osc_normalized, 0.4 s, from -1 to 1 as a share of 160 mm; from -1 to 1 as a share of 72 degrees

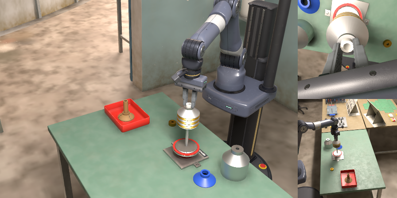R 569 149 256, 0 0 -100, 27 -96 0, 22. Camera 1508 890 990, -60 -61 -52, -72 70 0

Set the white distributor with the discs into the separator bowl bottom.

[0.000, -0.002, -0.367, 0.000, 0.000, 0.000, 1.00]
